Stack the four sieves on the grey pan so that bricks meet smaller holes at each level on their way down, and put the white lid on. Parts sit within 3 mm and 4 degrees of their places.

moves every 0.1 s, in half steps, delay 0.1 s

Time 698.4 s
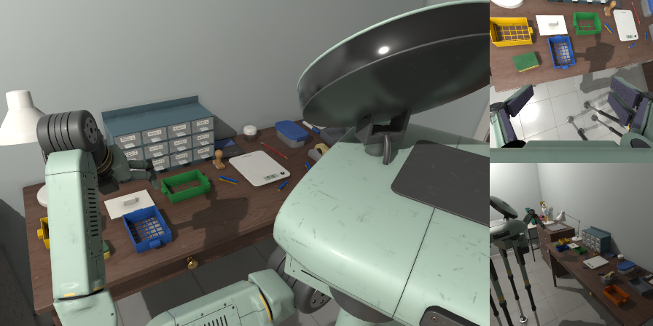C532 R439617405508585552592474528120e456635321

hold
B500499500
B501496500
B501491500
B501487500
B502482500
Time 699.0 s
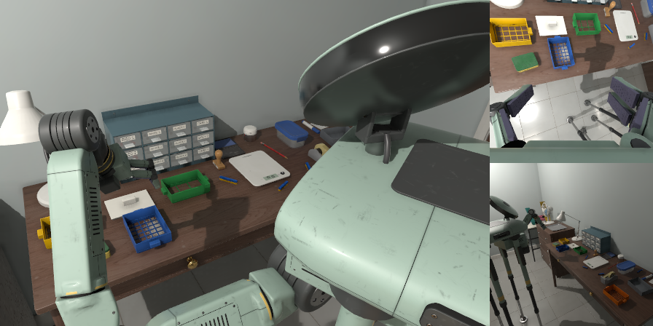C532 R439617407508585552592473528120e457635322

B503479500
B503475500
B503471500
B504467500
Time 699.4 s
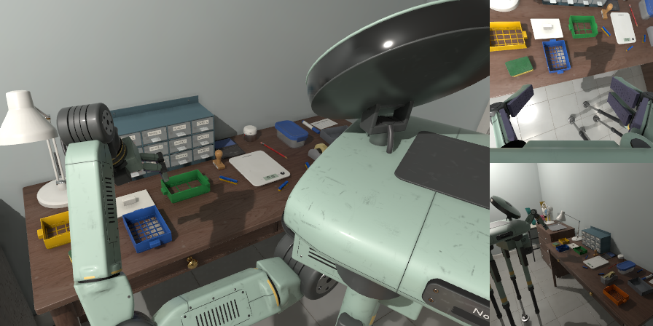C532 R443617414508585552592473528120e461635330

B505465500
B505462500
B505460500
B505457500
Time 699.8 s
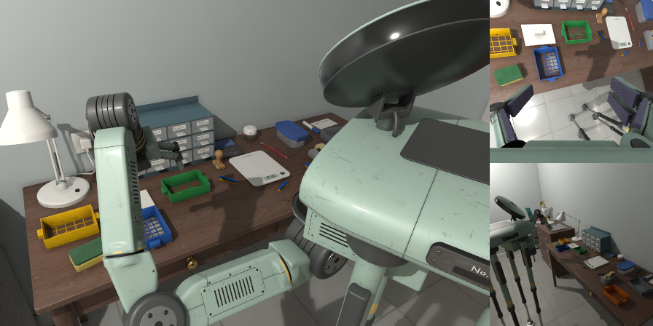C532 R450617427508585552592474528120e467635343

B505456500
B505455500
B505455500
B506454500
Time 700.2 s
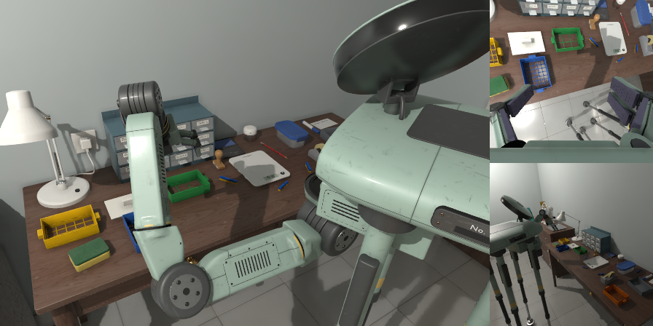C532 R459617444508585552592474528120e476635359

B506454500
B505456500
B505456500
B505457500
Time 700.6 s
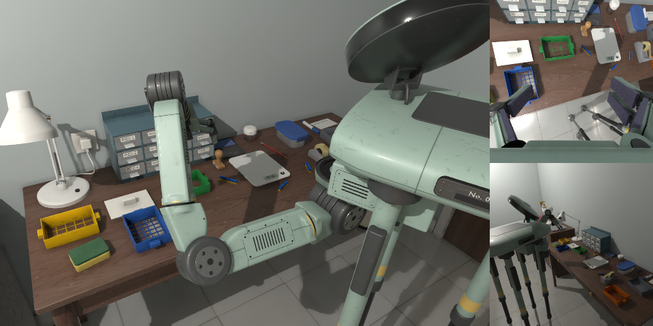C532 R467617461508585552592474528120e485635376

B505458499
B505462499
B504465500
B504468501
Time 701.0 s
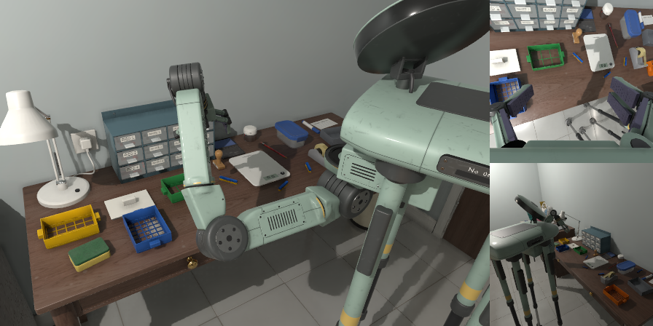C532 R476617476508585552592474528120e493635392

B503471500
B503475500
B503478500
B503482500
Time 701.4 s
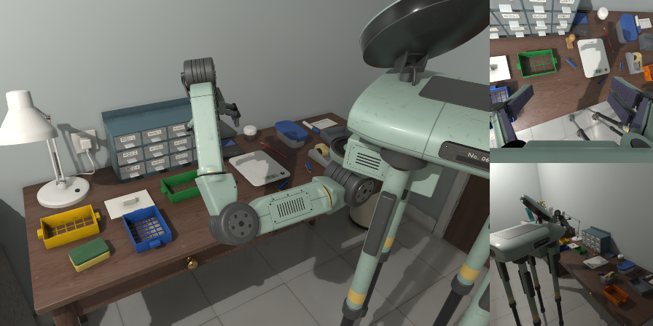C532 R482617487508585552592474528120e499635403

B502486500
B501491500
B500496500
hold
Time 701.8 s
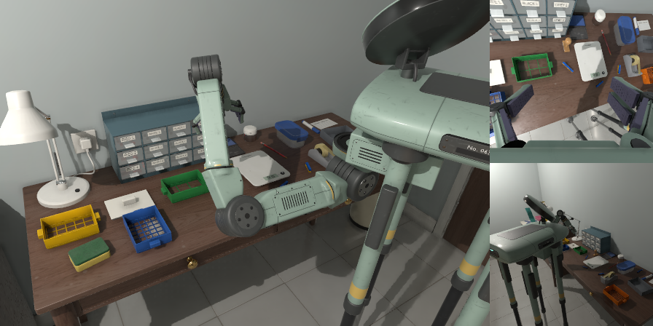C532 R484617493508585552592474528120e502635408

hold
hold
hold
E510500
E535500
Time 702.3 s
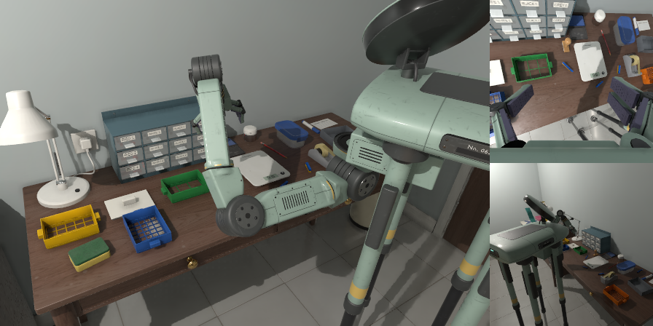C532 R484617493508585552592474528120e502635409

E567500
E589500
E591500
E570500
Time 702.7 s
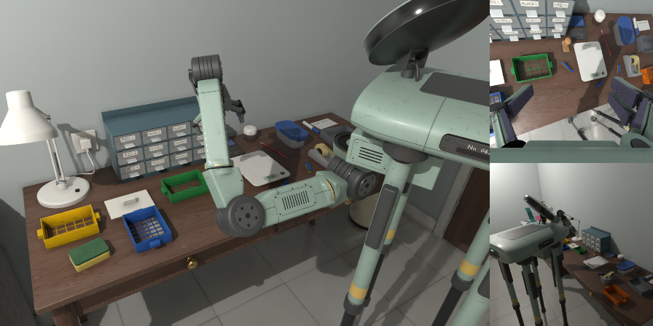C532 R484617493508585552592474528120e502635409

hold
hold
hold
hold
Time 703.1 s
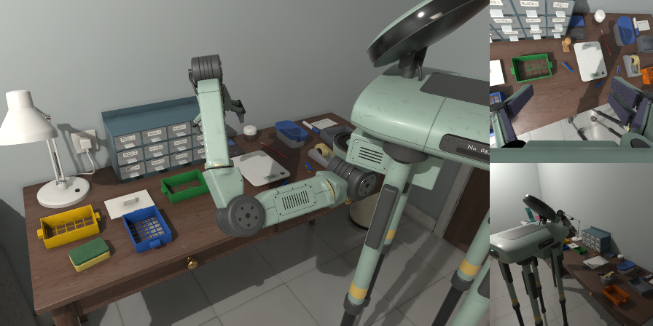C532 R484617493508585552592474528120e502635409

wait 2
R501500501
R512502508e506492490
R524506516e514476478
R541508526500504500500e521462470
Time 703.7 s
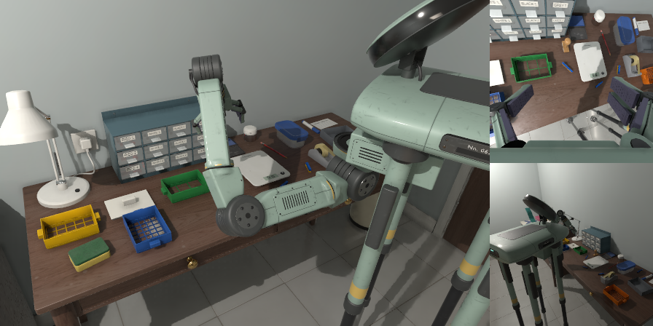C532 R485617494508585552592474528120e502634408

R554510535501506501500e526456464
R571516544502512504500e517462481
R582518552502518504500e499482504
R591522557503522503500e484500524
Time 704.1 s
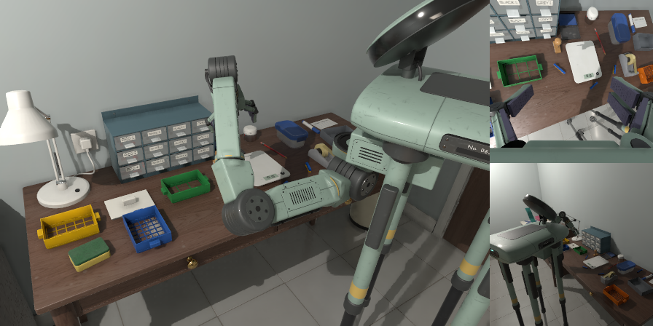C532 R496619501509585552594475524120e506626402

R596522558504526504500
R601522558505528507500
R601522558505528507500
R600522556504528504500
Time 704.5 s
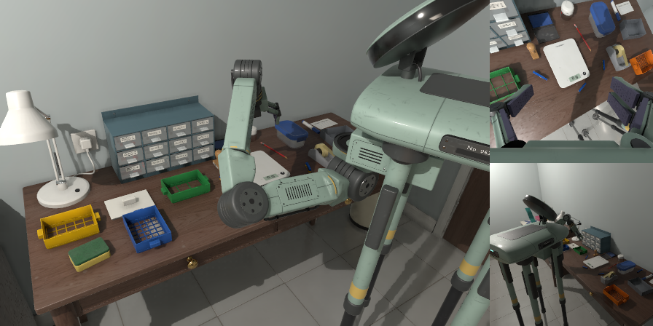C532 R516624512515585551597479507120e503625408

R601524555504530504500
R602524553504530504500
R602524553507528504500
R601524549507528504500
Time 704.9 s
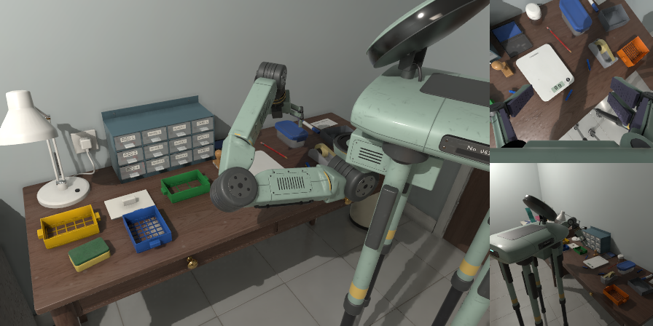C532 R537629524522584549598483487120e497623420

R604524549507528504500
R605524548506528502500
R605524545506528502500
R603524543509528502500
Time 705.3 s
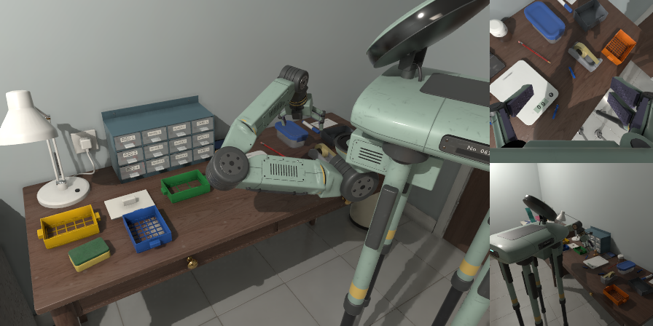C532 R558634534529583548593486467120e492618437

R606526543509530502500
R607528542509530502500
R607526539507528501500e510482613
R608528537507528501500e516490621
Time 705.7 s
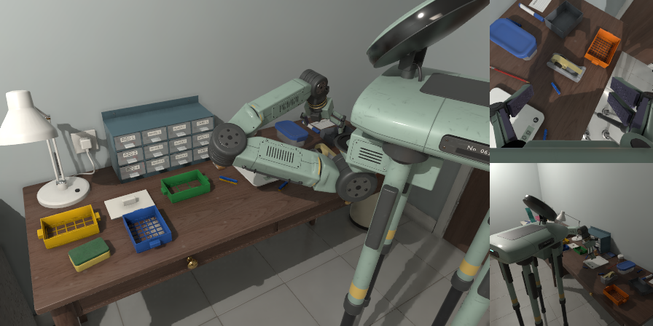C532 R580640543536582545585491448120e492612457

R607530536507528501500e521504623
R604538536510528501500e530508617
R600544538508528499500
R596552540508528499500
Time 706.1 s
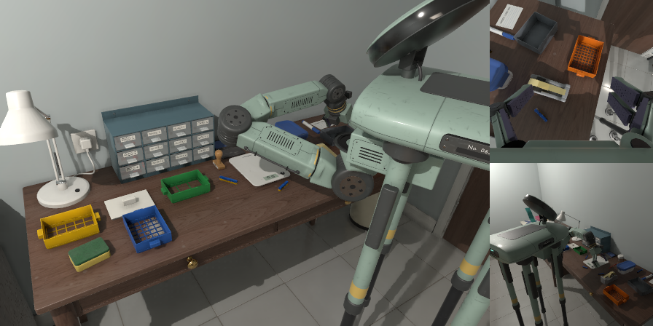C532 R602646550544580541573494432120e497611483

R593558540508528499500
R587562537508526499500
R576560535507520498500
R564552530506512500500
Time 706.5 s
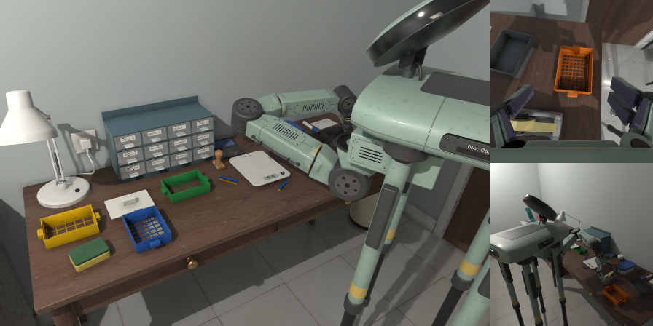C532 R621658558551579535559498419120e506614503

R552544525503508500500
R537530519
R522520514
R512508508
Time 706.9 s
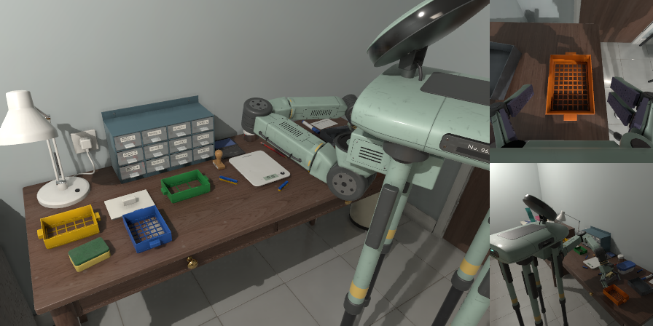C532 R632668563553578533553499415120e514618515

hold
R500500500
hold
hold
R503510503
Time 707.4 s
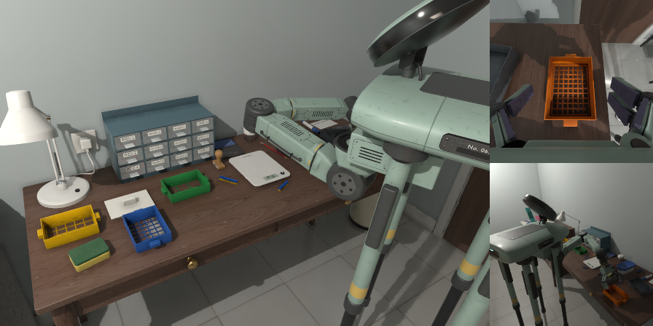C532 R633669564553578533553500415120e515619516

R504520504
R505530507
R503536505501500499500
R502538504
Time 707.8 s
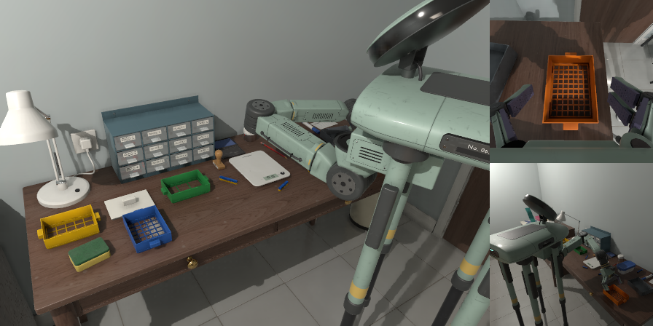C532 R634672565553578533553500415120e515620517

R501536501
R500534500
R499536499
R500530500
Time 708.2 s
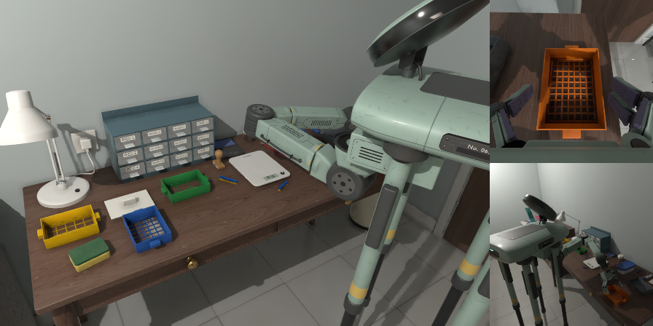C532 R635680566554577533553500415120e515625518

R500522500
R500510500
hold
hold
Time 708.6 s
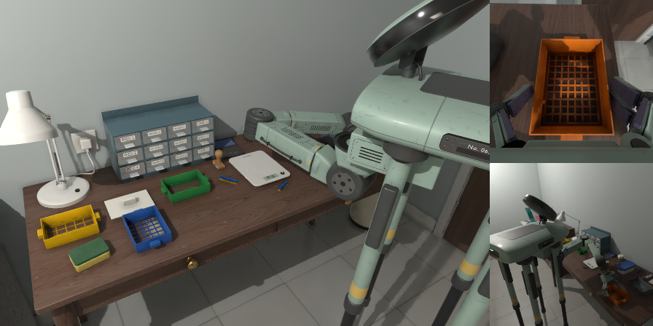C532 R634685566554577533553500415120e515628518

R500500500500500500477
hold
hold
hold
hold
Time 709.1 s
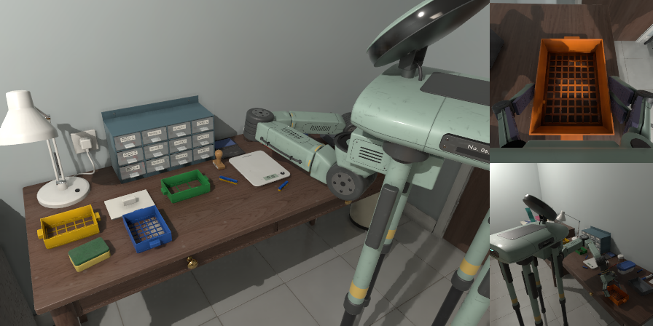C532 R634685566554577533553500415109e515628518

hold
hold
hold
R500494500
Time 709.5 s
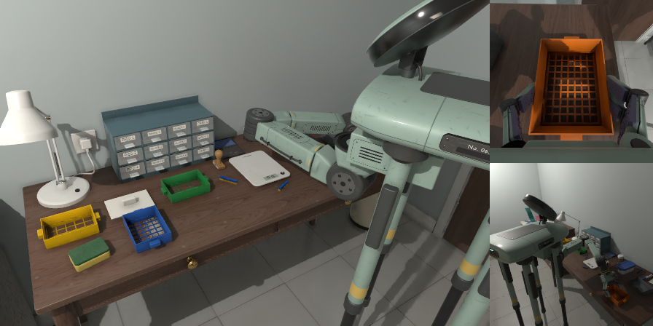C532 R634685566554577533553500415105e515628518

R500484500
R500468500
R500454500
R500446500
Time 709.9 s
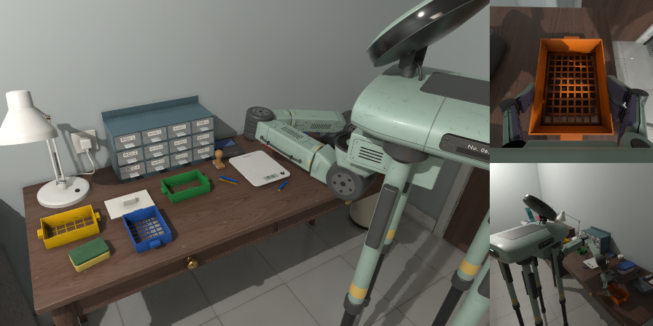C532 R634682566554577534553500415105e515626518

R500446500500500503500
R500454500
R501468501
R501480501
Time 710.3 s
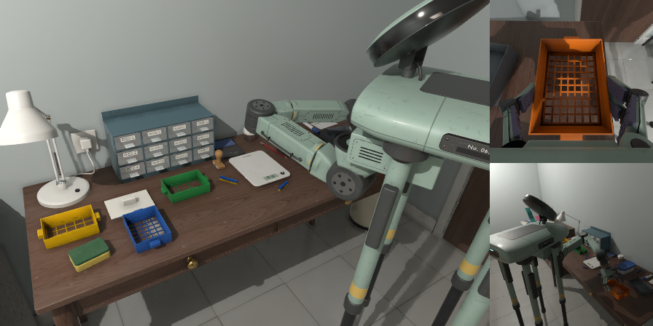C532 R634671565553578533553501415105e516620517

hold
hold
hold
R495490509
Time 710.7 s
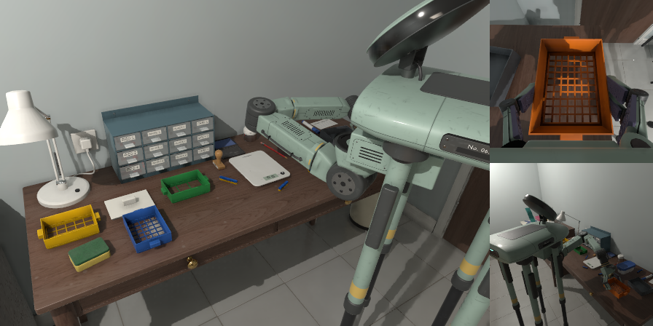C532 R635668566553578534553501415105e516618517

R491478519
R485464532
R480454544
R472442561500502497500
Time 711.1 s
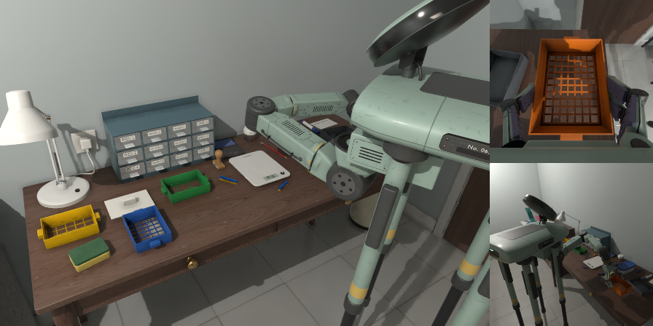C532 R632663570553578533553501415105e516617517

R466440574
R461446589500502500500
R459456597500502500500
R455474602501504499500
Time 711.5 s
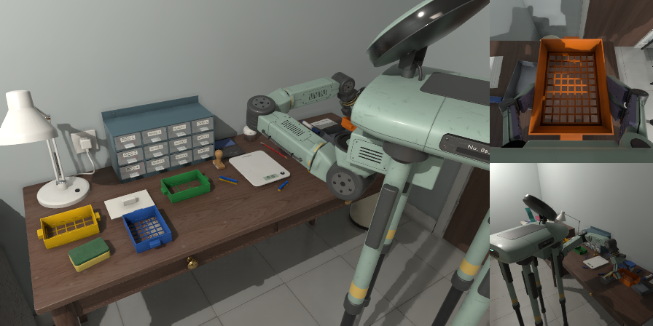C532 R625652586554578532551500414105e517617517

R452492605
R455510602500502500500
R459520595
R465528579500500500500
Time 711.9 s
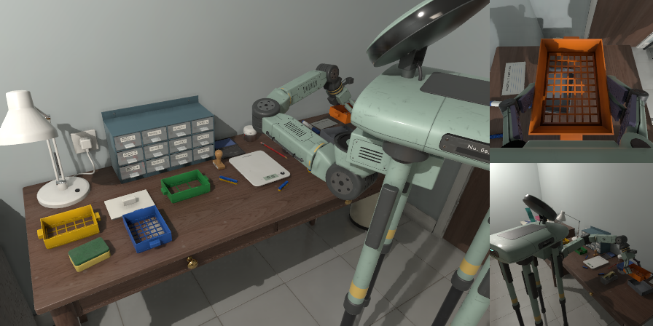C532 R616651608556578530549498413105e521622523

R474528560503500500500
R483524541
R489518525
R495510512
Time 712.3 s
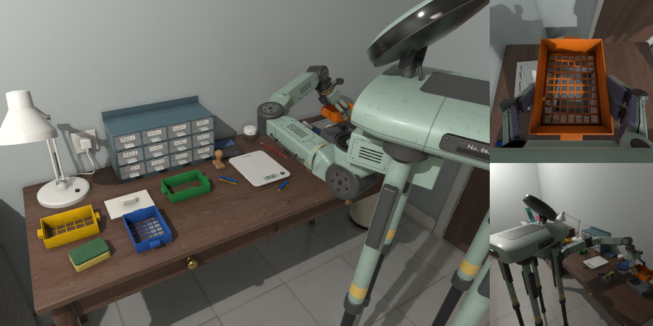C532 R611656619556577530548499412105e526626527

R499504504500500500500
hold
hold
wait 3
R503512497500502500500
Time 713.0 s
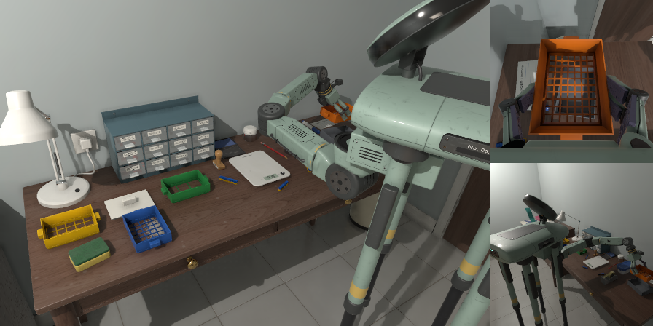C532 R610657620556577530548499412105e527627528

R508528494500506500500
R514546491500512500500
R515556489500514500500
R512554489500514500500
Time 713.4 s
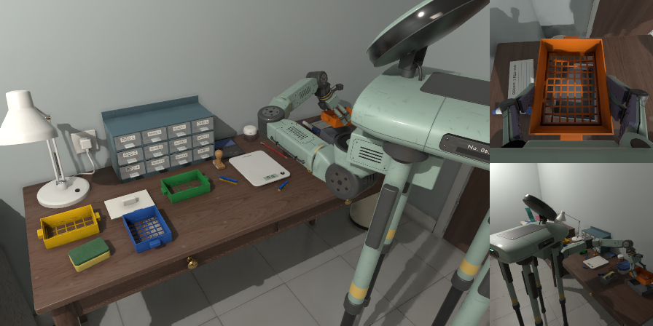C532 R612664619557577527543499410105e527630528

R508546494500512500500
R504534498
R501526499
R501520499
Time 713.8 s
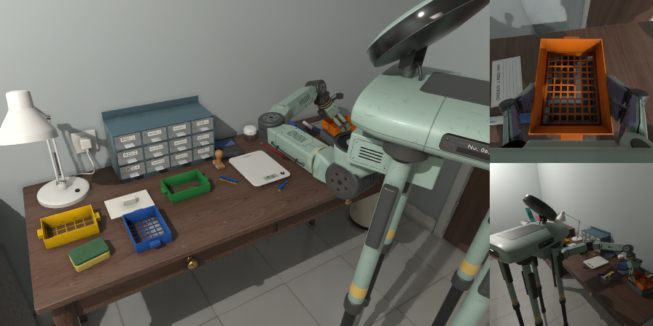C532 R614673618559577523537499407105e528636529

R500516500
R499514501
R500512500
hold
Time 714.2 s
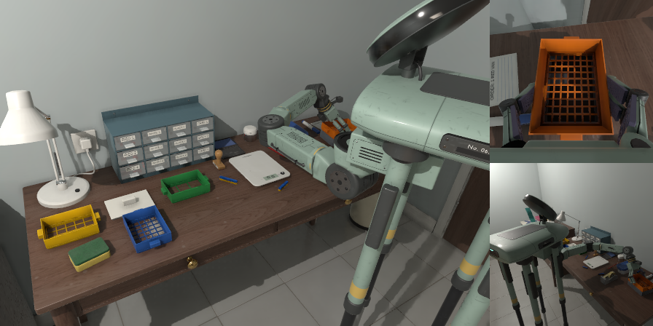C532 R614676618559577523537499407105e528638529

R500502500
hold
hold
R500502500499500501515
hold
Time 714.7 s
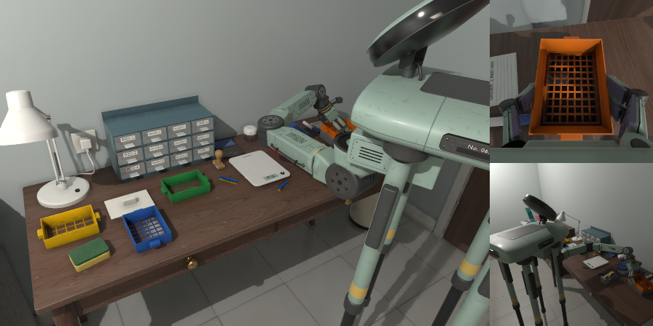C532 R614677618559577523537499407105e528639529

hold
hold
hold
hold
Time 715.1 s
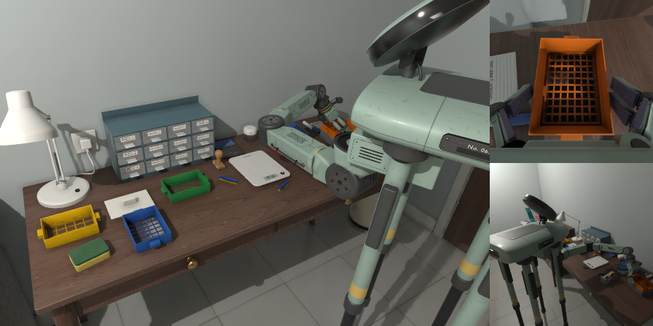C532 R614677618559578523537499407120e528639529

R499492499
R499478499
R496460496
R490444491
R475432477
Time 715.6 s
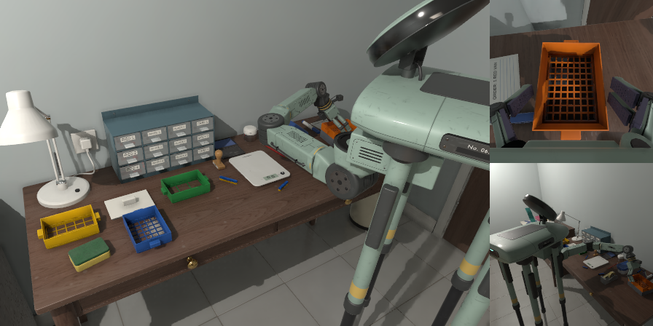C532 R613673617559578523537499407120e527636529

R458426460500498500500
R443428447500494500500
R432436435500492500500
R426450429499490499500
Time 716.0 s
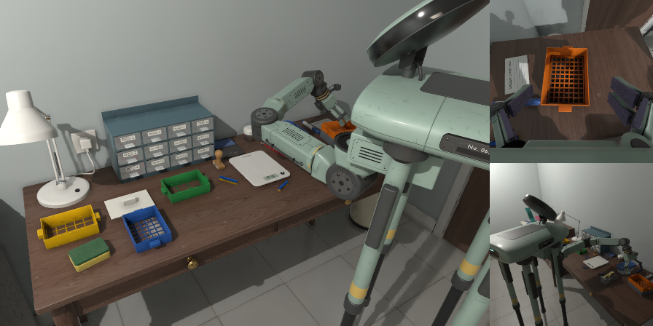C532 R605658610558578525539500408120e519629522

R419464425499488499500
R415476421499486499500
R416486420499484499500
R416494420499484499500
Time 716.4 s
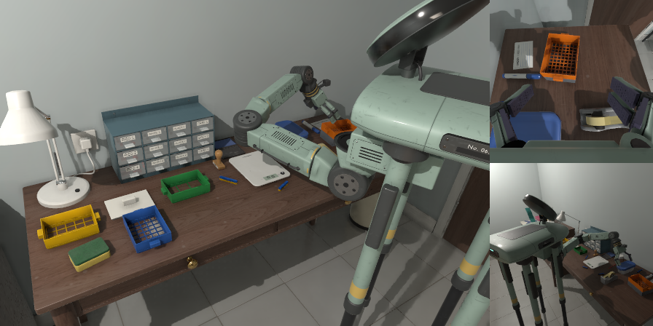C532 R589650594556577530548500412120e504626505

R414500419500482500500
R414500419499482501500e457516389
R416500420497482500500e465520389
R413500420499480499500e473516383
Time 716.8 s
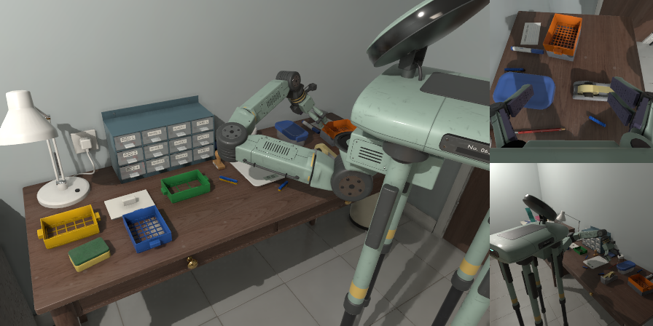C532 R572649578551577538559500419120e493627482

R415502421499480499500e480516378
R414500419500480500500e490520379
R414500419499480501500
R412500419497478500500
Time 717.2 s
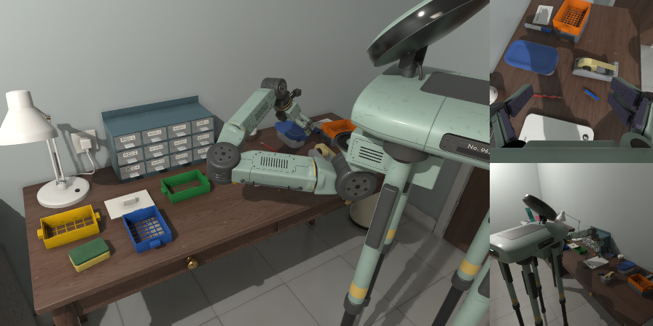C532 R554649561546577545570500428120e489631457

R413502420499476499500
R416502420499476499500
R415500421499476501500
R415500421499476501500
